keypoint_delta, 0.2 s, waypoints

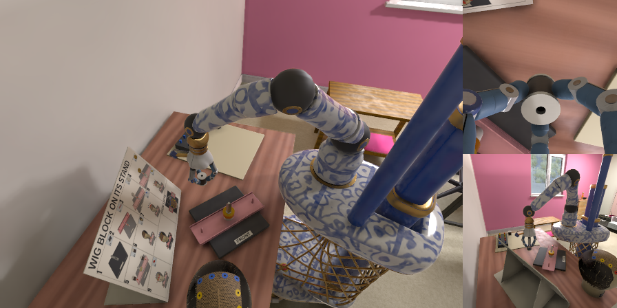R -95 736 598, 0 100 1, 57 -1 82, 27, tips 0 -21 146, 19 11 146, -19 11 146. Base. Camera 823, 2 71 70, 100 -2 0

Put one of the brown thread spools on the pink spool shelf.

R503496447511500508490501486t500511496i485492493m515491493 B500500500
